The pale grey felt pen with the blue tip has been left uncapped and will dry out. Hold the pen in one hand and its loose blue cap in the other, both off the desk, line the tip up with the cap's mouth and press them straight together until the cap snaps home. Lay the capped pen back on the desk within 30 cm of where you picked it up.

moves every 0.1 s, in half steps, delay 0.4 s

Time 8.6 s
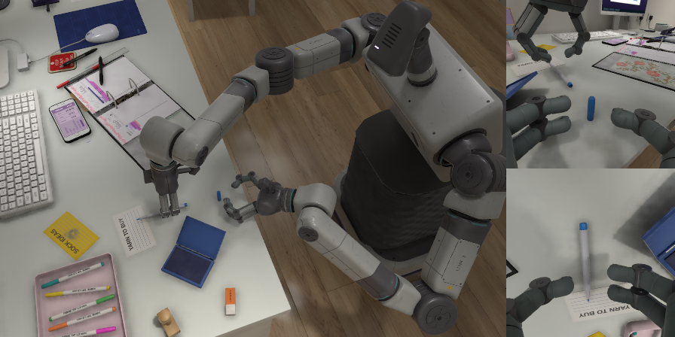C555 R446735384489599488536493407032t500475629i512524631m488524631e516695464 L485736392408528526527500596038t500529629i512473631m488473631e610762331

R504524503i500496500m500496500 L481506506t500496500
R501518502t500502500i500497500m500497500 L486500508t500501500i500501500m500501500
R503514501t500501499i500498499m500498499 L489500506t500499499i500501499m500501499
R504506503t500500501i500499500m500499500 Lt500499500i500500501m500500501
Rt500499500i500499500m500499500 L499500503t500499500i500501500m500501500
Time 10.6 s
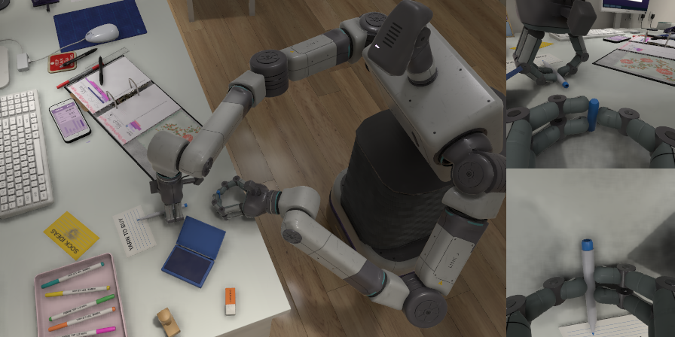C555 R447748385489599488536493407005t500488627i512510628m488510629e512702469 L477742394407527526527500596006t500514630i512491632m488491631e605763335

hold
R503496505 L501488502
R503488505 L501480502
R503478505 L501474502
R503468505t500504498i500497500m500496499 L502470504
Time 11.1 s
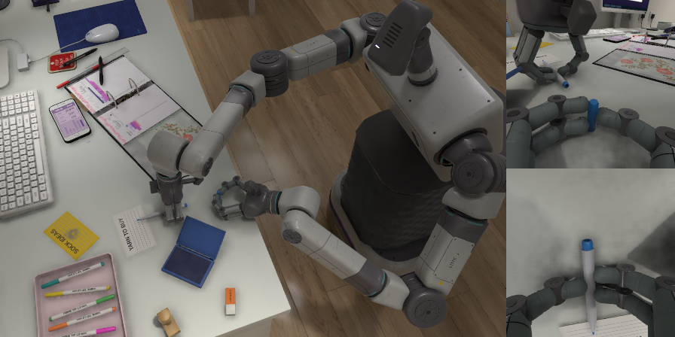C555 R447748385489599488536493407005t500488627i512510628m488510629e512702469 L477742394407527526527500596006t500514629i512491631m488491631e605763335

R505462504 L502466504502498499500
R507460505i500497499 L501464502507496496500
R511458512499492503500t500505498i500496498 L502466499515494494500
R513460520499480503500 L501472497521490493500e484514525
R517466527496474502500 L500476496527486492500
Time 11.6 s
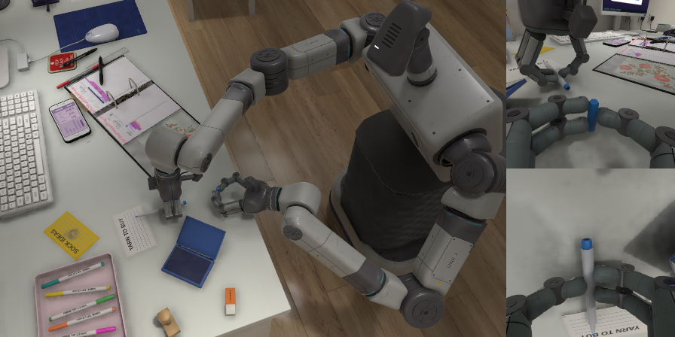C555 R447743385489599488536493407005t500488628i512510630m488510630e512700468 L476737394407527526527500596006t500514629i512491631m488491631e603762334

R521474530496470502500 L498476492531484490500
R521480530497470504500e482502546 L497478490531484490500
R522486529497468504500 L499480489533486489500
R522490527498470501500 L499484489533486489500
R520494528498470501500 L497486486533484489500
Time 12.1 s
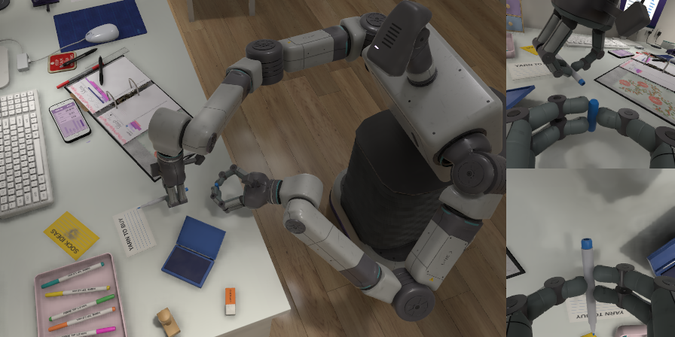C555 R450733389489598485549492413004t500488629i512510630m488510630e509698475 L476729393407528523518480596006t500514629i512491631m488491631e599764339

R519494526497470504500 L497488486531484490500
R519492526497468504500 L498488488531484490500
R518492524496470502500 L500488487531486490500
R519496526498470501500 L499488485533486489500
R518496524498470501500 L497490486531484490500
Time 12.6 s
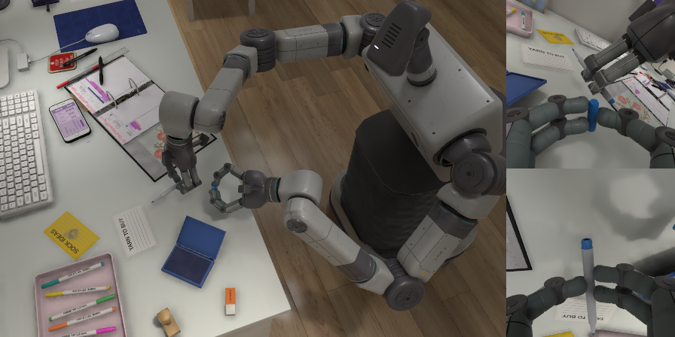C555 R455731396491597480573493432004t500488629i512510630m488510630e505700489 L475725389407532519501450587006t500514629i512491631m488491631e595767346

R518492524497468504500 L497490486531484490500
R519492526497468504500 L499490485533486489500
R521494525496470502500e498504526 L498490483531486490500e482502530
R521494525496470502500 L497492481530484488500
R520492528499470503500 L497492481532484487500
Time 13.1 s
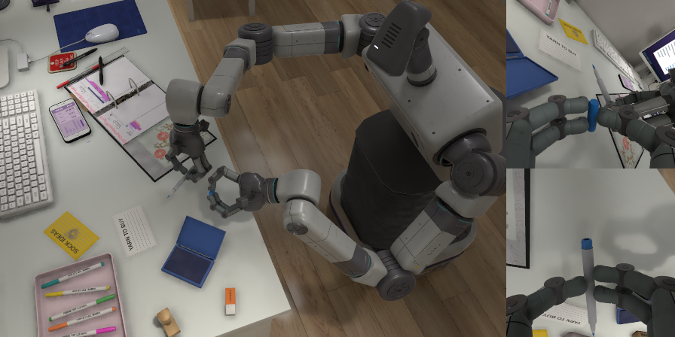C555 R459730402494597476588493453004t500488629i512510630m488510630e503703499 L474723385408535516485429569006t500514629i512491631m488491631e592769353

R522494529499470503500 L497490481533486489500
R525492530496468502500 L496490480531486490500
R528490526496472502500 L493490483527486492500
R527488520498478501500 L493490488523488492500
R522490502500486500500 L496494500516492496500
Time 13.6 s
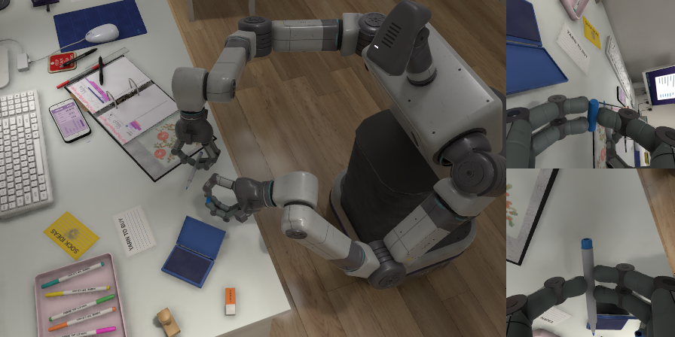C555 R464729409499596472598496481004t500488629i512510630m488510630e502704509 L473722380410541515468415541006t500514629i512491631m488491631e587769360

R513490486500492500500 L498498513510494497500e495496503
R507492480 L501500518e499496489
R505494484 L501498515502500499500e501496486
R502496492 L501498511e501498493
hold
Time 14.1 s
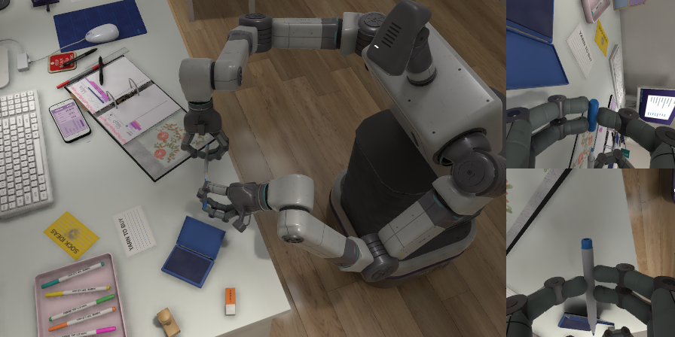C555 R471727413504595470600497505004t500488629i512510630m488510630e503706515 L471721377411544515458410515006t500514629i512491631m488491631e583768364

hold
hold
hold
hold
R503494501 L504498498
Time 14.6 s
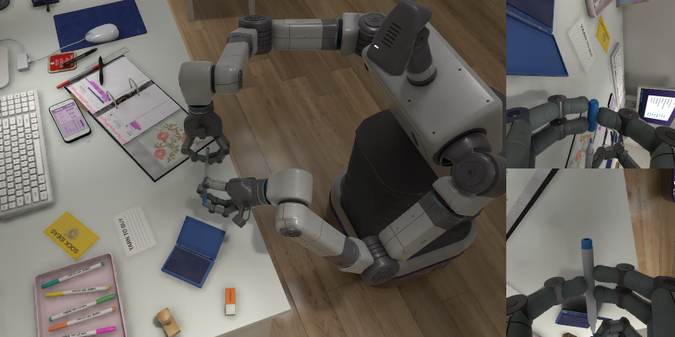C555 R471726410504595470600497506004t500488629i512510630m488510630e502705512 L471721380412544515457411514006t500514629i512491631m488491631e583767362

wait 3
R502500499499498503500
R498502496
R495502496498498501500
R497502495498496501500
R500498491
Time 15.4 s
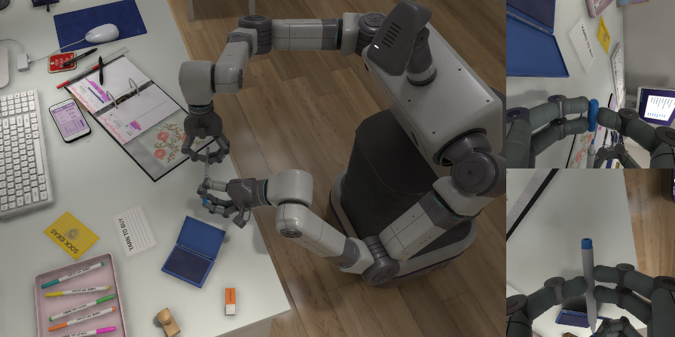C555 R471726410504595470600497506004t500488629i512510630m488510630e502705512 L471721380412544515457411514006t500514629i512491631m488491631e583767362

R504494486
R504494486
R503496489
R502496492
R502494492t500505496i500495497m500497499
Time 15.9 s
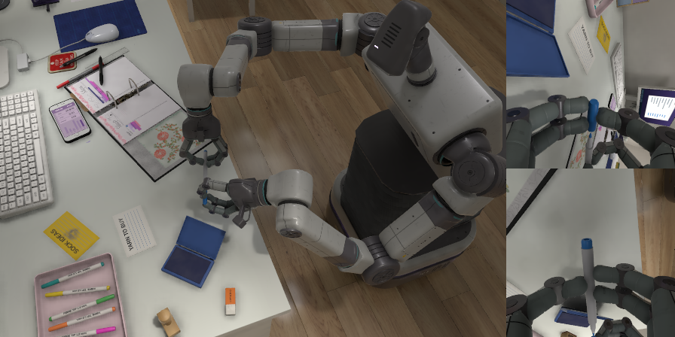C555 R470727408504595470600499508004t500488629i512510630m488510630e502705510 L471721380412545515457411514006t500514629i512491631m488491631e583767362

R502494492
R502494492
hold
R504496498
Rt500506497i500495498m500496499
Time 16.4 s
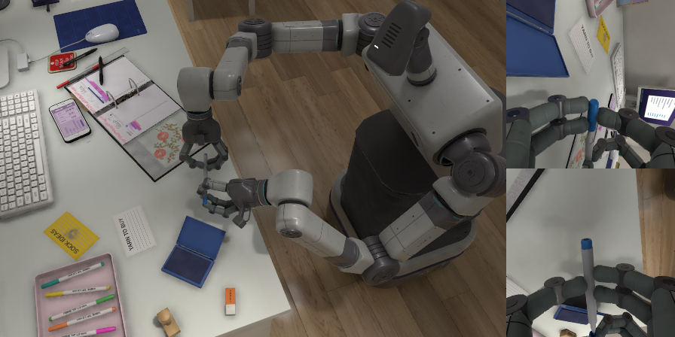C555 R471726405504595470600499508004t500488628i512510630m488510630e502705507 L471721380412544515457411514006t500514629i512491631m488491631e583767362

Rt500507496i500494497m500495498
hold
R503498505
R501500511t500507495
R500500516t500506496i500495498e500500509
R499500514i500496498m500496498e500498509
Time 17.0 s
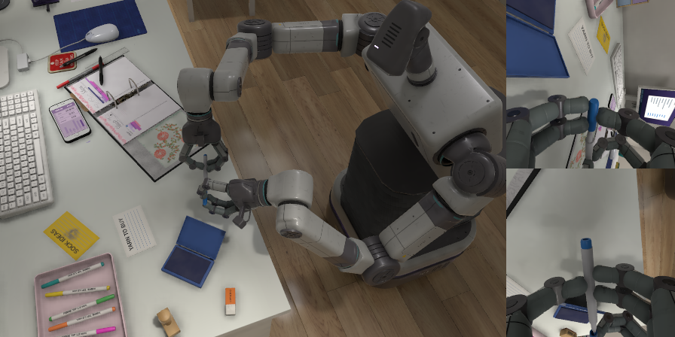C555 R471726405504595470600499508004t500488628i512509630m488510631e502704506 L471721380412544515457411514006t500514629i512491631m488491631e583767362

R501496506
R504496498t500505497
R502496495
R503496496
R504496498
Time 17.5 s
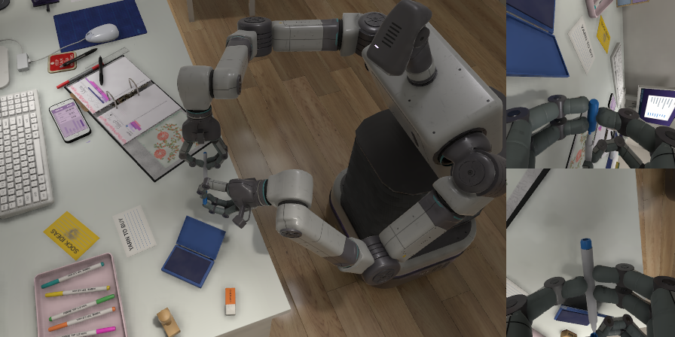C555 R470727407504595469600499508004t500488628i512509630m488510631e502704509 L471721380412544515457411514006t500514630i512491631m488491631e583767362

hold
hold
hold
R500494500
R499494498
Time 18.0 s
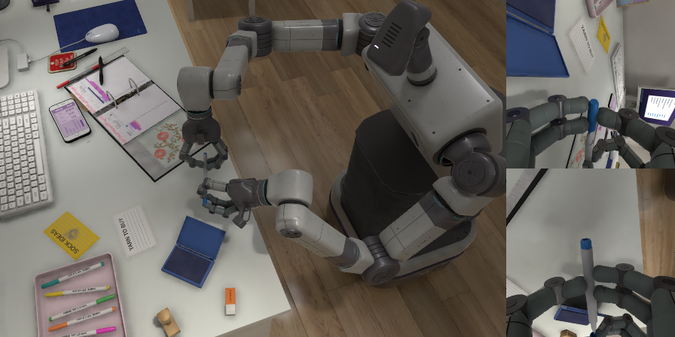C555 R470726406504595470600499508004t500488628i512509630m488510631e502704508 L471721380412544515457411514006t500514630i512491631m488491631e583767362

hold
hold
R503496501
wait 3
R502496499
R502496495
R502496492
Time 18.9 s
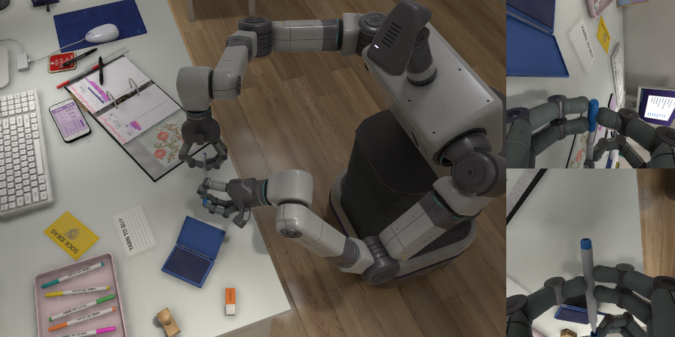C555 R470726406504595470600499508004t500488628i512509630m488510631e502704508 L471721380412544515457411514006t500514630i512491631m488491631e583767362

R503496494
hold
hold
hold
R503496496t500508495i500494497m500494497 L502498504t500493496i500507496m500505497
R503496494t500511493i500491496m500491496 L501498506t500488493i500511493m500510495
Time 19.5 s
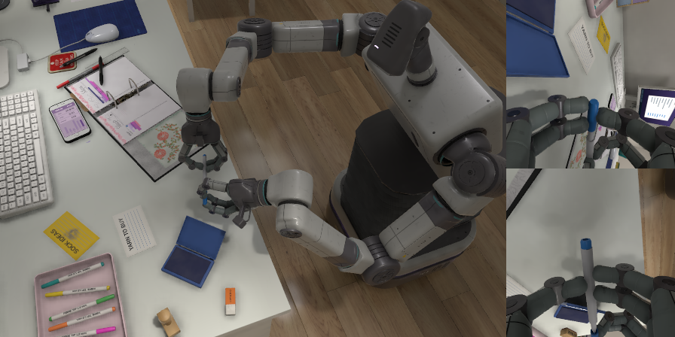C555 R470726404504595470600499508004t500488628i512509630m488510631e502703506 L471721380412544515457411514006t500514630i512491631m488491631e583767362

R502494492i500491495m500491495 L500498509t500485490i500514491m500513493
R502494495t500512492 L500498509
R503496496 L502498508t500485491i500515491m500513492
R503496496
R503496496 L503498505
R503496496 L501498506
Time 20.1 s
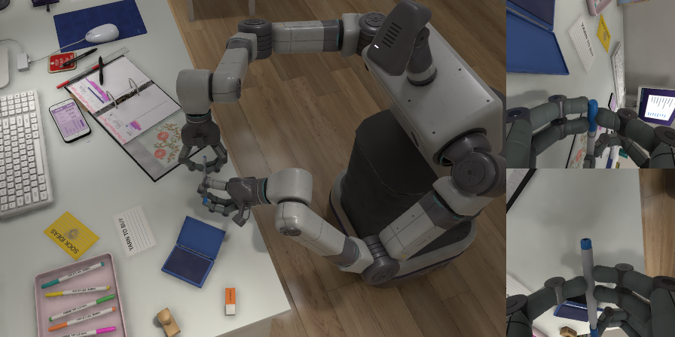C555 R470725403504595470600499508004t500488629i512509630m488509631e502703505 L471722381412545515457411514004t500512629i512491631m488492631e583767362

R503496496 L501498506
R504496495t500512491i500491495m500490494 L501496506
R503494494t500514490i500489494m500488493 L502498508
R505494493t500515489i500488494m500487493 L501498511
R504494491t500516488i500488493m500487492 L501498511
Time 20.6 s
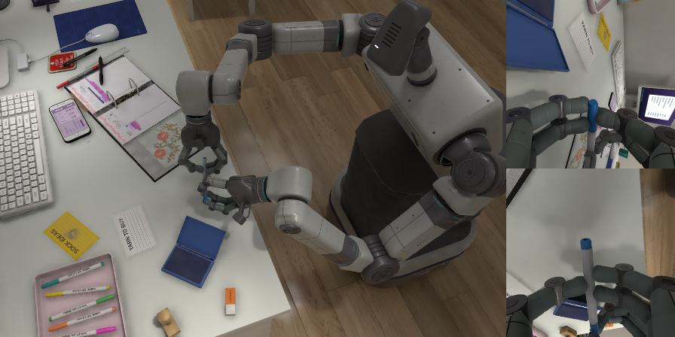C555 R470725402504595470600499508004t500489629i512509630m488510631e502703504 L471722382412544515457411513004t500512629i512492631m488492631e583767363

R504494491 L501498511
R506494490 L500500513
R506494490 L501500515e501498490
Le500498488
hold
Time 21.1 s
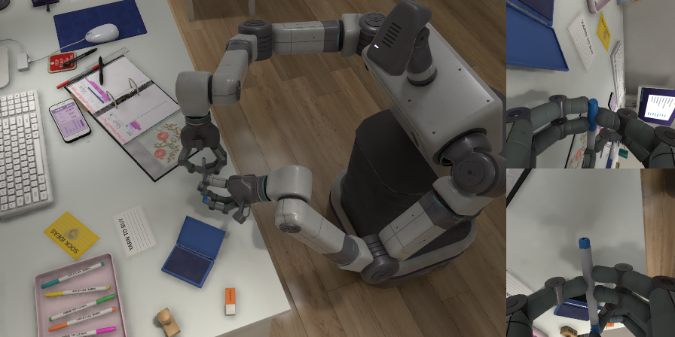C555 R470725401504595470600499508003t500489629i512508629m488510631e503703503 L471722382412544515457411513003t500512629i512492631m488492631e583767363

hold
R505492493
Lm500514491
R506494494 L502500508
R505494497 L501500506
R504496500 L502498504
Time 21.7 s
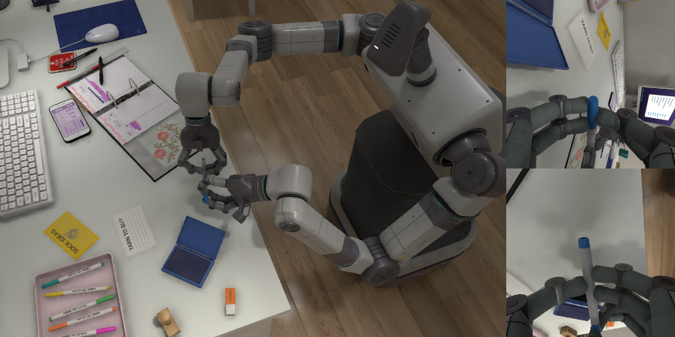C555 R470725401504595470600499508003t500489628i512508629m488510631e503703502 L471722383412544515457411513003t500512629i512492631m488492631e583767361

R504496503 L501496502
R504496503 L502496499
R502496504 L503498496
Rt500513491i500491496m500489494
Rt500511492i500493497m500490495 L501496497
R502496504t500513490i500491496m500489493 L501496497
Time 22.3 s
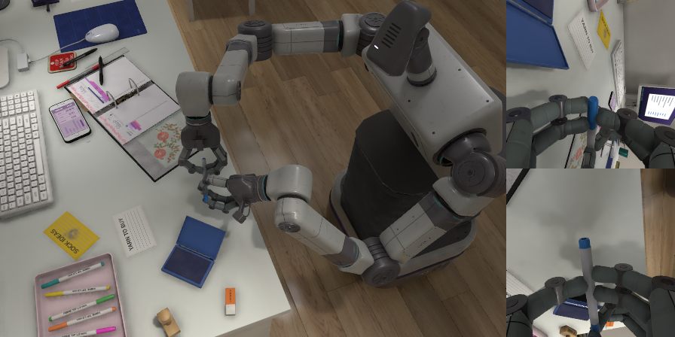C555 R470725401504595470600499508003t500489629i512508629m488509631e502703503 L471722383412544515457411514003t500512629i512492631m488492631e583767361

Rt500515489i500490495m500488493
Rt500516488i500489494m500487492 Lt500489494i500511493m500511493
Lt500496498i500504498m500504498
Lt500501500i500499500m500499500
Lt500501500
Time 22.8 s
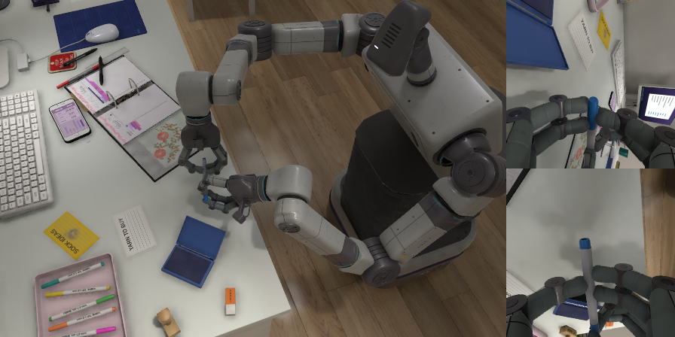C555 R470725401504595470600499508003t500489629i512508630m488509631e502703503 L471722383412545516457411514003t500512629i512492631m488492631e583767361

Lt500502500i500499500m500498500
Lt500502500i500498500m500497500
Rt500515489i500490495 Lt500505500i500493499m500492500
Rt500512491i500493497m500490494 Lt500509501i500491499m500490499
Lt500509500
Lt500505500m500496500
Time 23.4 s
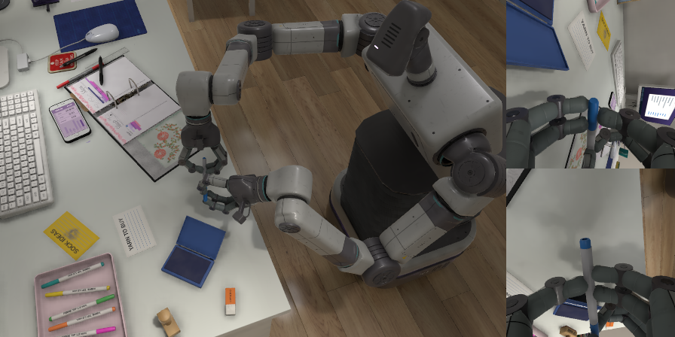C555 R470725401504595470600499508003t500489629i512508630m488509631e502703503 L471722383412544515457411514008t500515629i512490632m488490631e583767360

Ri500492496 Lt500499500m500499500
Lt500497500
L504494500t500499500i500497500m500498500
L518488499t500502500i500496500m500496500
R501498502 L534482495t500501500i500497500m500497500
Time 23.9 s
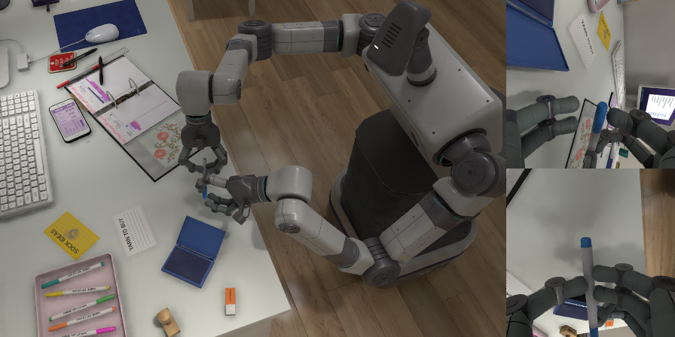C555 R470725402504595470600499508003t500489629i512509630m488509631e502703504 L471722382412545515457411514026t500524629i512481631m488481631e583767360

R490508507503500501500 L548474483t500506500i500494500m500494500
R479520516508500502500 L555466472t500502500i500498500m500498500
R472536520517500502500 L558464457498498492500t500505500i500495500m500495500e500486470
R471550518523500504500 L556462444495496482500i500497500e493462445
R479558511521500505500 L554460436493494474500e494432405
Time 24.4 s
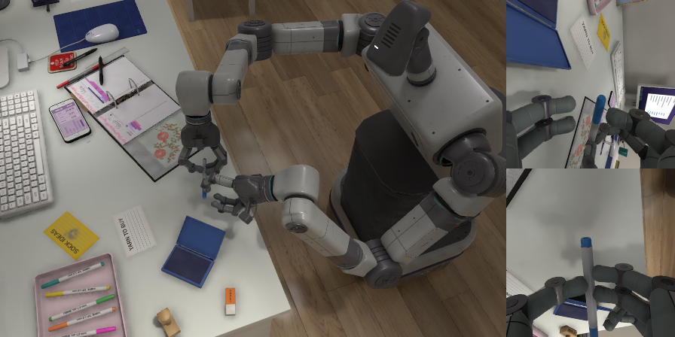C555 R470725402504595470600499508003t500489629i512509630m488509630e502703504 L474720382412544515457411514029t500524629i512478631m488478631e584767359

R489558508515500503500 L554460436492494473500t500501500e504412386
R498548505508500502500 L549464444493496474500e513416399
R499532503 L539470454494496481500e517428422
R501520502 L530476468496496489500e521446443
R501514502m500491495 L522484477498498492500e520464462
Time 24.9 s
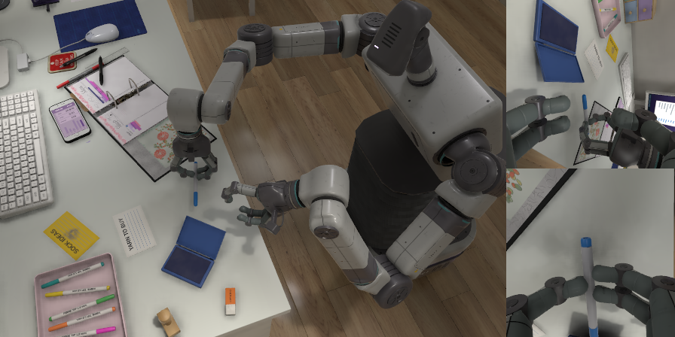C555 R463739406501599485600500508003t500489629i512509630m488509630e503704500 L491710367418557510445418515040t500529629i512472631m488472631e585759345

R501506502 L512488489e512480480
hold
L501498502
hold
Rt500513490i500491495m500490494
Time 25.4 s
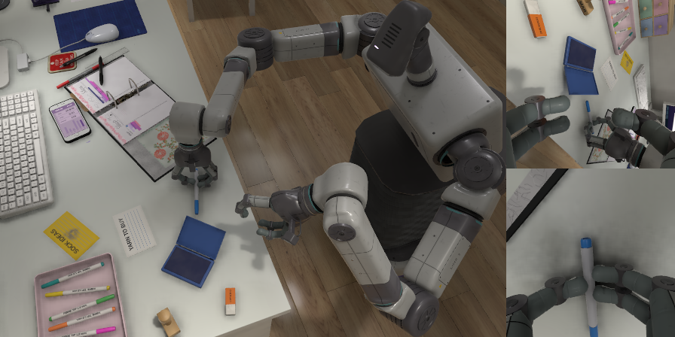C555 R463747406500599488600501508003t500489629i512509630m488509631e503708500 L500705356427568505434427516040t500529629i512472631m488472631e590740324

Rt500514489i500489494m500488493
Ri500490495m500489494 L500496504
Rt500512491i500492496m500491495
hold
hold
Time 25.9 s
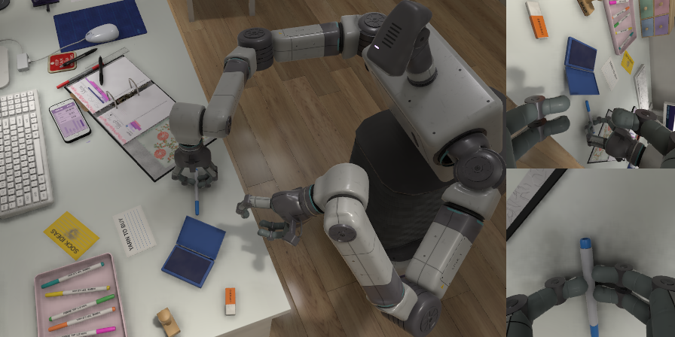C555 R463747406500599488600501508003t500489629i512509630m488509631e503708500 L500705356427568505434427517040t500529629i512472631m488472631e590740323

Rt500506496i500496498m500495498
Rt500501500i500499500m500499500
Rt500499500i500501500m500501500
Rt500498500i500501500m500502500
Rt500498500i500502500m500502500
Rt500497500i500503500m500503500
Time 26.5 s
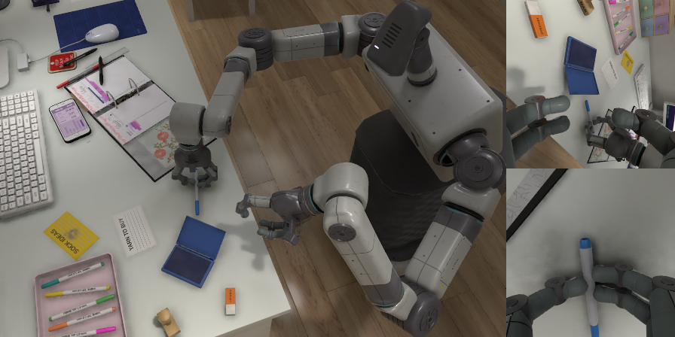C555 R463747406500599488600501508003t500489629i512509630m488509631e503708500 L500705356427568505434427517040t500529629i512472631m488472631e590740323

Rt500493500i500508500m500506500
Rt500495500i500509500m500506499
Ri500508500
Ri500506501
R504488503t500497500i500508501m500504500
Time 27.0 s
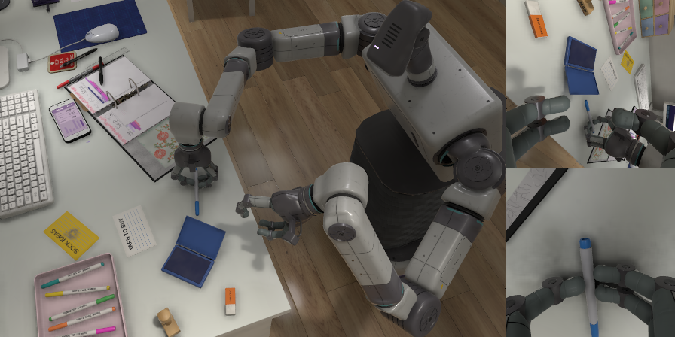C555 R462747406500599488600501508009t500486629i512511630m488512631e503708500 L500705356427568505434427517040t500529629i512472631m488472631e590740323

R504474503m500504500
R505458504t500495500i500504500m500505500
R508446507499500503500t500494500i500502500m500506500
R516446512496502509500e499480519
R524448519490504519500t500497501
